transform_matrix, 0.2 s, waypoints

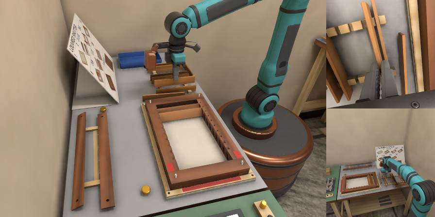R 593 102 83, 0 4 -100, -9 100 4, 5. Camera 793 966 607, -13 -77 -62, -99 16 2
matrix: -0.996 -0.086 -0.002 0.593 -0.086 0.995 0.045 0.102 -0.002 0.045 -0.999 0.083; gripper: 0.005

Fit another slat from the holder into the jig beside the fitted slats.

matrix: -0.996 -0.084 -0.019 0.598 -0.086 0.975 0.206 0.143 0.001 0.207 -0.978 0.117; gripper: 0.000
